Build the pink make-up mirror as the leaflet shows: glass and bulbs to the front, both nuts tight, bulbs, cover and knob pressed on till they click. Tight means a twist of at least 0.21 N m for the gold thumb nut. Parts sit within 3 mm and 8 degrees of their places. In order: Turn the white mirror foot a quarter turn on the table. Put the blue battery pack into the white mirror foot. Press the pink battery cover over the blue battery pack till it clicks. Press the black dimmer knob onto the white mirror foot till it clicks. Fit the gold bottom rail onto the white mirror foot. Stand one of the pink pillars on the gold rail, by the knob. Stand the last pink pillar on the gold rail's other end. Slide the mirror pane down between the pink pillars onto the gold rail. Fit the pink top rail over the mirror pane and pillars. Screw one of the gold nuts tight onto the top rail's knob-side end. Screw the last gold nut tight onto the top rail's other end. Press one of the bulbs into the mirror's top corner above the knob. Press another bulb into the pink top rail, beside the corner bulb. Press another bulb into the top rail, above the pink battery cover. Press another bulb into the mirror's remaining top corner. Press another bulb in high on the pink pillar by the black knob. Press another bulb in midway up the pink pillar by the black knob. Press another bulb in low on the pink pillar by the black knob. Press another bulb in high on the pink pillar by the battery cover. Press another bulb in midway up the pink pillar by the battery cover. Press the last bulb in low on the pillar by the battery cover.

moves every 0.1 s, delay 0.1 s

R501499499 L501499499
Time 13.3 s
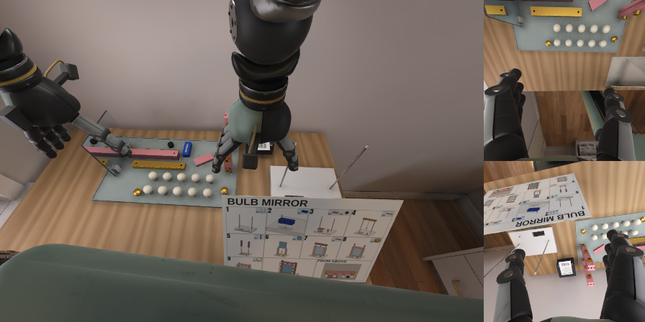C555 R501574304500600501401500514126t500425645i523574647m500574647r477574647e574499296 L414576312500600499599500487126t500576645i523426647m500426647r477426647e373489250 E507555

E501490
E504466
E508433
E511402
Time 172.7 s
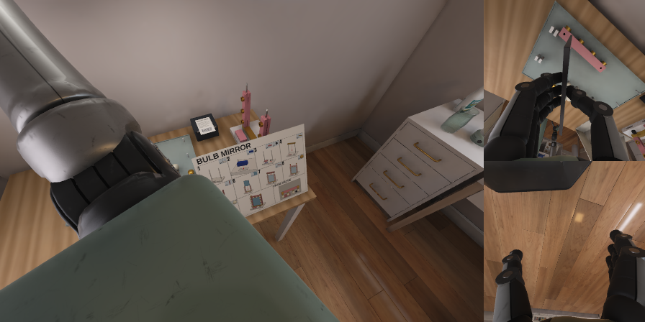C553 R560779170509599490573500568126t500421643i523577645m500578644r477578645e563632173 L340618375504599487556509582000t500510645i523492646m500492647r477492647e401515334 E549553

L519490528501462500500
L522488526501463500500
L527486525500462500500
L531486523500462499500
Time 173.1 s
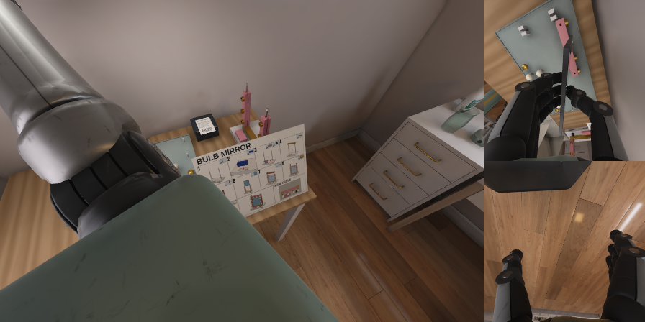C553 R560779170509599490573500568126t500421643i523577645m500578644r477578645e563632173 L348614388510599491502509600000t500510645i523492646m500492647r477492647e400518335 E549553

L537486522501462499500
L543484520501462499500
L550481517500463499500
L555480515500465499500
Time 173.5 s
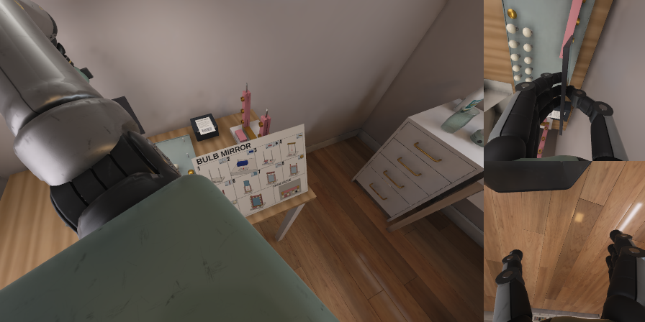C553 R560779170509599490573500568126t500421643i523577645m500578644r477578645e563632173 L365609398513599498447509584000t500510645i523492646m500492647r477492647e402512333 E549553

L560480513500467499500t500473484m500517492r500518491
L560481510500470499500
L561481509500473499500
L561481507500477499500
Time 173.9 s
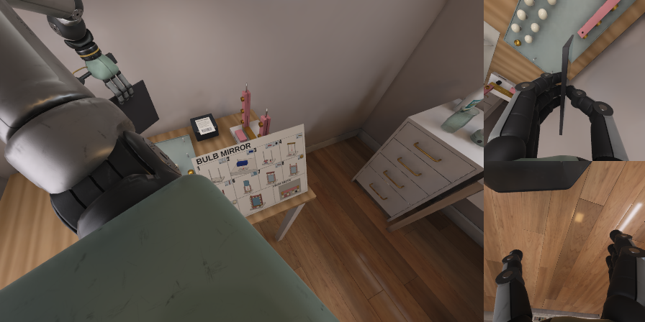C553 R560779170509599490573500568126t500421643i523577645m500578644r477578645e563632173 L390601404512599504413509549000t500510645i523492646m500492647r477493647e403504327 E549553

L561481505500479499500
L561482505500481499500
L561482504500483499500
L561482503500484499500
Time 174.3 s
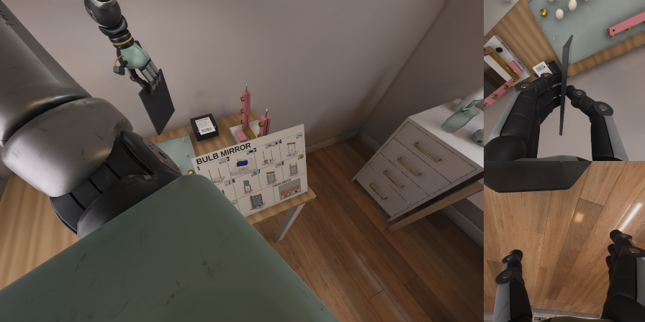C553 R560779170509599490573500568126t500421643i523577645m500578644r477578645e563632173 L416594407510599508402508518000t500510645i523492646m500492647r477493647e404502326 E549553

L562482503500484499500
L562483502500486499500
L562483502500487499500
L562482502500488499500
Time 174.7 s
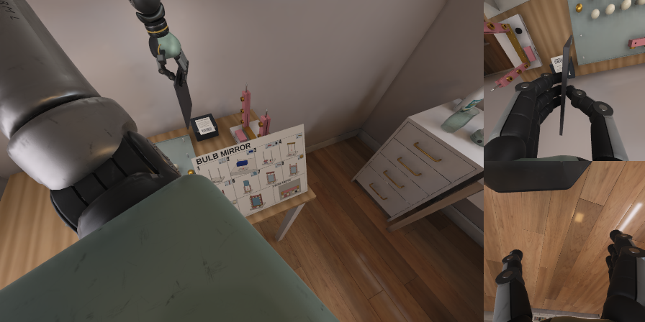C553 R559779170509599490573500568126t500421643i523577645m500578644r477578645e563632173 L443587409508599510400508495000t500510645i523492646m500492647r477493647e410501332 E549553

L562482502500489499500
L563482502500490499500
L562482501500490499500
L561482501501491499500
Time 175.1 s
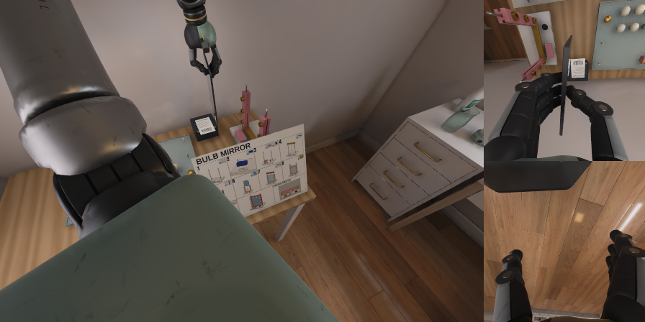C553 R559779170509599490573500568126t500421643i523577645m500578644r477578645e563632173 L470580410506599511403508477000t500510645i523492646m500492647r477493647e424498339 E549553

L557484501501492499500
L552485501500493499500
L539488500500495499500
L526491499
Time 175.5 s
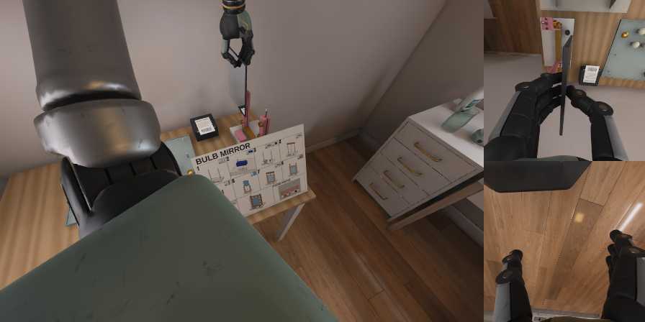C553 R559779170509599490573500568126t500421643i523577645m500578644r477578645e562632173 L495574411504599512407508465000t500510645i523492646m500492647r477493647e443493343 E549553

L511495499501499499500
hold
hold
L499498498500500500500
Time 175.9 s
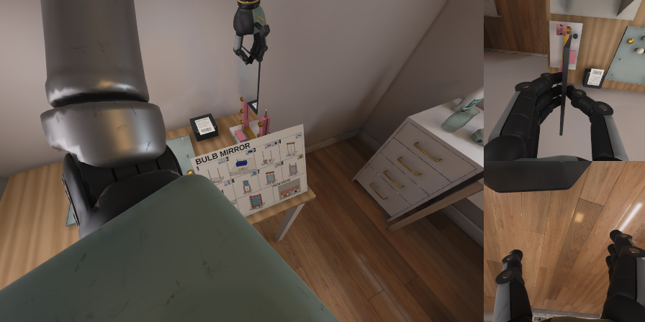C553 R559779170509599490573500568126t500421643i523577645m500578644r477578645e562632173 L502572411505599512408509462000t500510645i523492646m500492647r477493647e449493344 E549553

hold
L503498500
L508497502501501500500m500518491e509504504
L512497503e511506506
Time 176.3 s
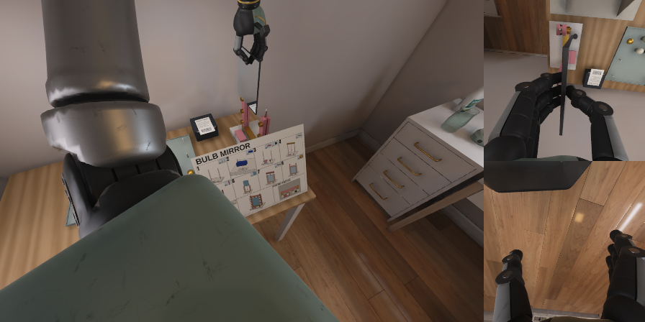C553 R559779170509599490573500568126t500421643i523577645m500578644r477578645e562632173 L502572411505599512408509462000t500510645i523492646m500492647r477493647e450493344 E549553

L514498503501501499500e512505505
L514498503e512502503
L512498503501501499500e512501502
L509497502
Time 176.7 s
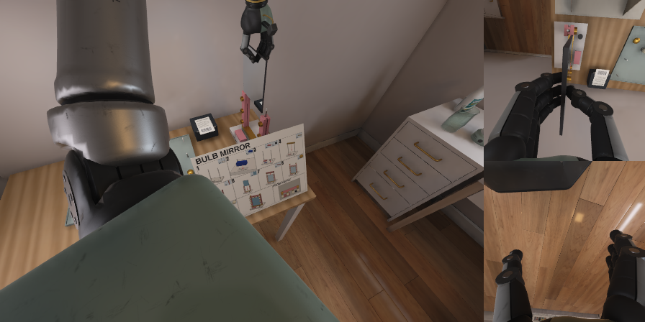C553 R559779170509599490573500568126t500421643i523577645m500578644r477578645e563631173 L508572413506599513407510464000t500510645i523492646m500492646r477493647e454495346 E549553

hold
hold
hold
hold
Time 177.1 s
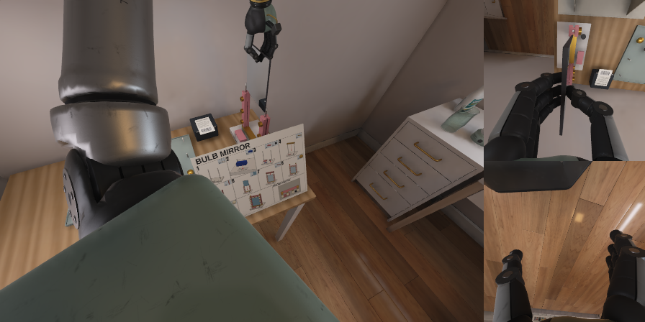C553 R559779170509599490573500568126t500421643i523577645m500578644r477578645e562631173 L510572414506599513407511464000t500510645i523492646m500492646r477493647e456495346 E549553

hold
L498498498
hold
hold
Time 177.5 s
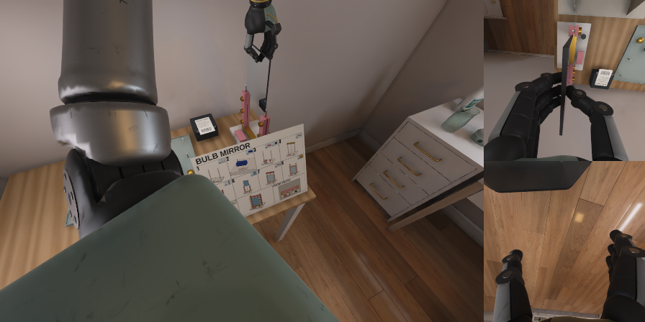C553 R559779170509599490573500568126t500421643i523577645m500578644r477578645e562631173 L510572414506599513407511464000t500510645i523492646m500492646r477493647e456495346 E549553

hold
hold
L502501494503500502500
L504505491505500503500
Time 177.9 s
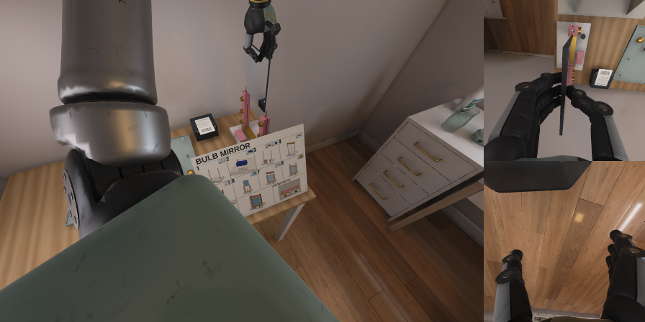C553 R559779170509599490573500568126t500421643i523577645m500578644r477578645e563631173 L510572414506599513407511464000t500510645i523492646m500492646r477493647e456495346 E549553

L503505493504500502500
L501504496
L500503497
L500503497
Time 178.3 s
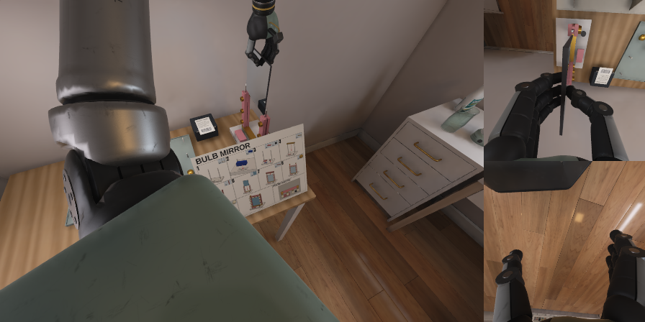C553 R559779170509599490573500568126t500421643i523577645m500578644r477578645e563631173 L511575412504598518407510465000t500510645i523492646m500492646r477493647e455495346 E549553

L499503498499500500500
L499503499
L498503501499500499500t500474485i500514494
L498502501
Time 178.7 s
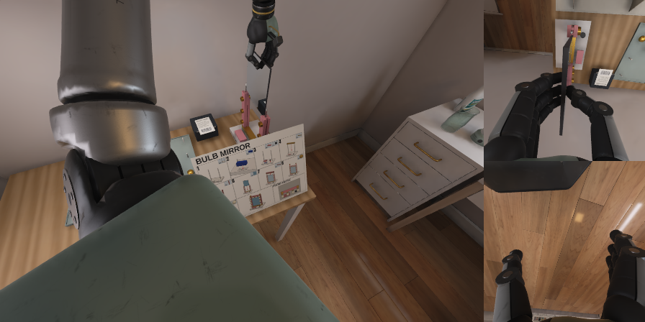C553 R559779170509599490573500568126t500421643i523577645m500578644r477578645e563631173 L511577412504599517407509465000t500510645i523492646m500492646r477493647e455496347 E549553

hold
L500498498500500500500
L500498498
hold
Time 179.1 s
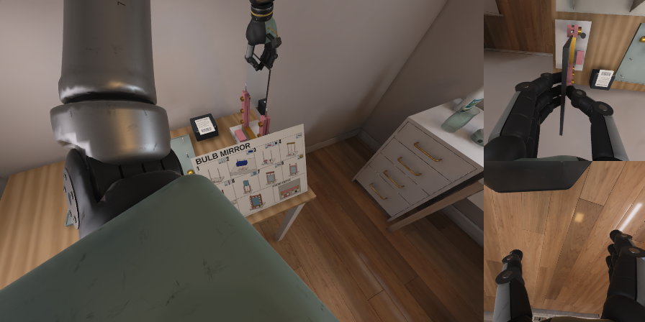C553 R559779170509599490573500568126t500421643i523577645m500578644r477578645e563631173 L511579412504599516407510465000t500510645i523492646m500492646r477493647e455497347 E549553

L499499499
L499505500499500500500
L498514502498500499500
L498523502
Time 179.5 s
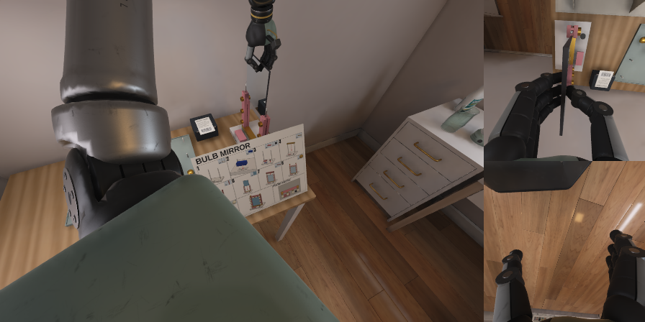C553 R559779170509599490573500568126t500421643i523577645m500578644r477578645e563631173 L511581413505599514407509465000t500510645i523492646m500492646r477493647e455497348 E549553

L498529501
L499533499500500500500
L500534498
L500535498
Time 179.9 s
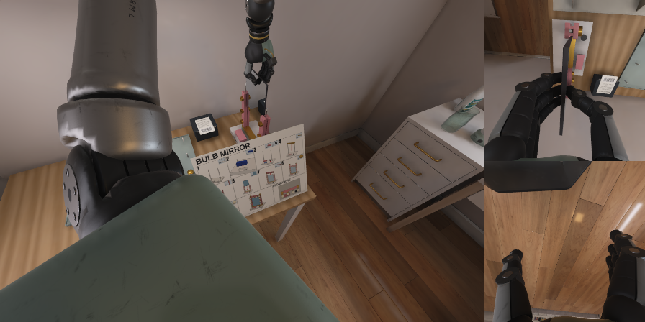C553 R559779170509599490573500568126t500421643i523577645m500578644r477578645e563631173 L510595414505599513407509464000t500510645i523492646m500492646r477493647e454503352 E549553

L499535498
L499535498
L500533498
L500527498
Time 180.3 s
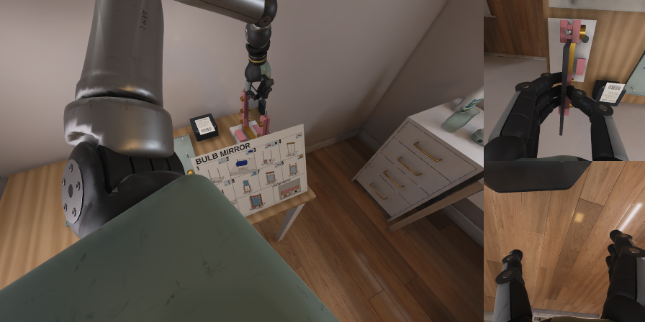C553 R559779170509599490573500568126t500421643i523577645m500578644r477578645e563631173 L510611414505599513407509465000t500510645i523492646m500492646r477493647e454510356 E549553

L499518498
L499508498
Lr500519490
hold
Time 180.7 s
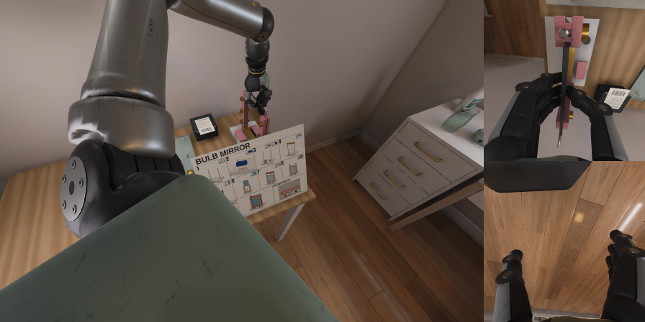C553 R559779170509599490573500568126t500421643i523577645m500578644r477578645e563631173 L510619413505599513407509465000t500510645i523492646m500492646r477493647e455515358 E549553

hold
L500505499
L500513499
L500513499
L500508499
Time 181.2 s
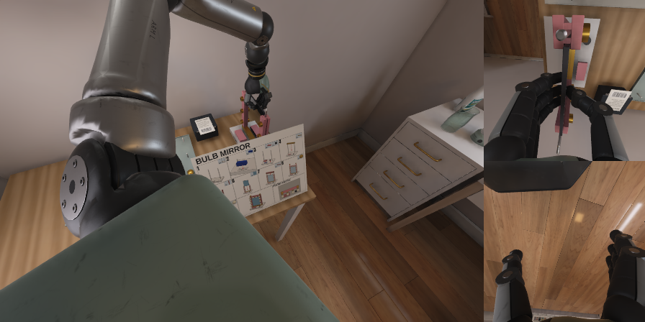C553 R559779170509599490573500568126t500421643i523577645m500578644r477578645e563631173 L510622414505599513407509465000t500510645i523492646m500492646r477493647e456516359 E549553

L500503498
hold
hold
hold
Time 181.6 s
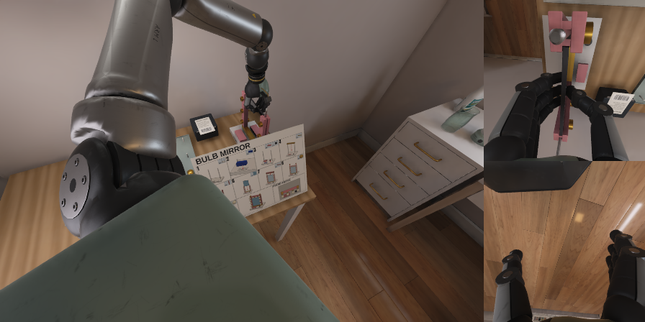C553 R559779170509599490573500568126t500421643i523577645m500578644r477578645e563631173 L511625414505599513407510465000t500510645i523492646m500492646r477493647e456518360 E549553

L500498499t500486494i500507497m500510496r500510496
Lt500499500i500501500m500501500r500501500
L499498498t500501500i500499500m500499500r500499500
hold
Lt500500499i500499499m500499499r500499499
Lt500500499
Lt500504499i500495499m500495499r500495499
Lt500508500i500493501m500493500r500492500
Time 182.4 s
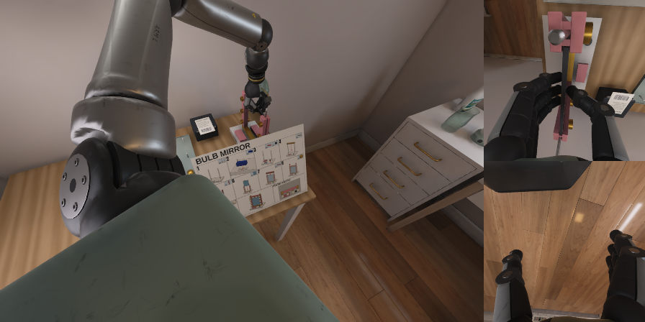C553 R559779170509599490573500568126t500421643i523577645m500578644r477578645e563631173 L510625414505599513407510465005t500512645i523490646m500490647r477490647e456518360 E549553

Lt500507500i500494501r500493500
Lt500504500r500496500
L500498499t500501500
L500487499t500503500i500496500m500496500r500496500
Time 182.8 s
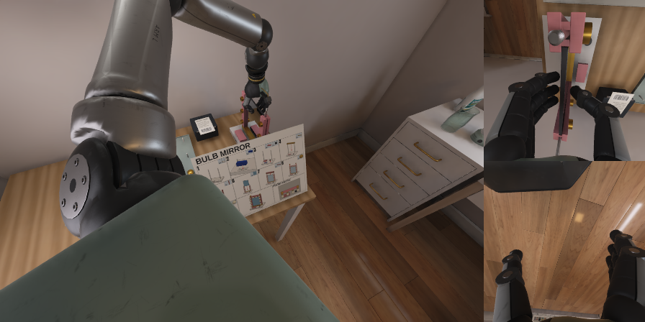C553 R559779170509599490573500568126t500421643i523577645m500578644r477578645e563631173 L510625414505599513407510465018t500519645i523483647m500483647r477483647e456518360 E549553

L500474499t500507500i500493500m500493500r500493500
L499461498t500510500i500490500m500490500r500490500
L495455498498501501500t500510500i500490500m500490500r500490500
L474468497487508502500
